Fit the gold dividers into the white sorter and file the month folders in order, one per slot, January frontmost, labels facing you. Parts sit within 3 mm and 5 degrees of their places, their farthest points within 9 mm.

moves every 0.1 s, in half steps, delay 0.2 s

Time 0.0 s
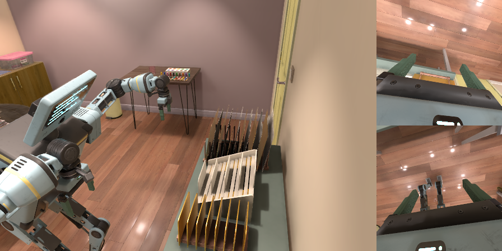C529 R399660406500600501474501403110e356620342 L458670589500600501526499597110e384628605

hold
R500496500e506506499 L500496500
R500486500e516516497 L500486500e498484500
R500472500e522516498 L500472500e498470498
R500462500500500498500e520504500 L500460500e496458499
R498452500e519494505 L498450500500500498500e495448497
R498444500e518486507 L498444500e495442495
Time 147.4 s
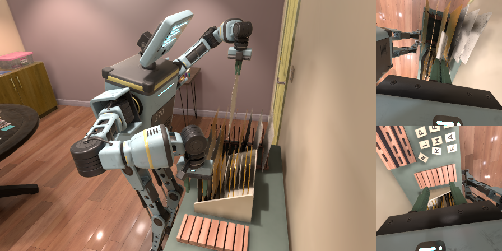C529 R501654406501600501404501527050e423604397 L560600554494600502596507473002e534564623

L466500400e500482421
L464500401e497484415
L464512399e495490414
L467518404
L472532422
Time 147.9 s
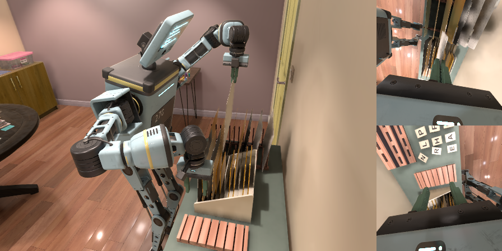C529 R501655406501600501404501527050e423604397 L550600526493600502596507473002e535559600

L476552445
L485572472e513520483
L490586492e516524501
L494574503498500500500e518524511
L499548504e514518508
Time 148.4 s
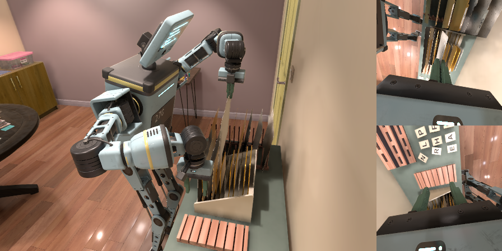C529 R501655406501600501404501527050e423604397 L544614510493600502596507473002e536562585

L500526502e505506503
Le500500500
hold
hold
L496504503
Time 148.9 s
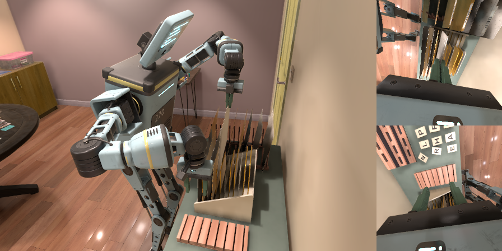C529 R501654406501600501404501527050e423604397 L543623510494600501596507473002e539565586

L494508503
L494518503498500498500
L494534503
L496556501
L500576500
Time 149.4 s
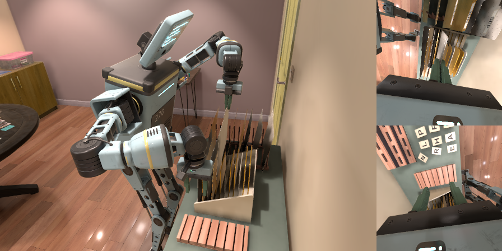C529 R501655406501600501404501527050e423604397 L542626511494600501596506473002e539566587

L502586500e517532495
L502586500498500500500e515530493
L500574500e513528492
L500560500
L500552500
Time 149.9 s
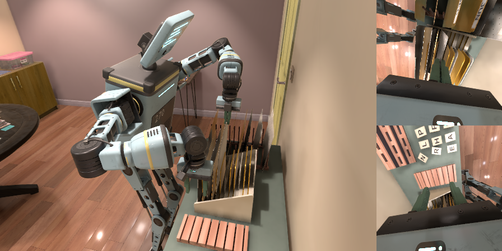C529 R501655406501600501404501527050e423605397 L542648511494600500596506473002e543574585

L500544500
L500534500
L500526500
L498514500
hold
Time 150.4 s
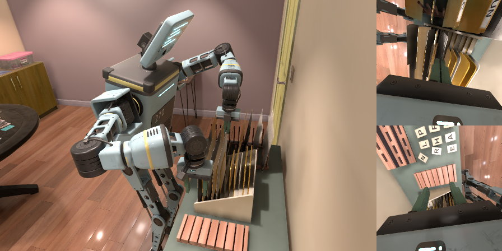C529 R501655406501600501404501527050e423604397 L542660511494600500596505473002e546580584

hold
hold
L502500500500500500510
L502500500500500500506
L500490502
L500472502e493480505
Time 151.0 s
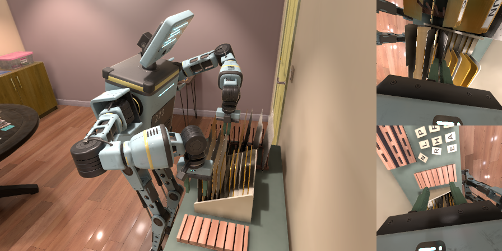C529 R501655406501600501404501527050e423604397 L542661511495600500596505473012e546581583

L510456512
L522450533
L535460559500500500512
L545480579e503496583
L548500589e501504585
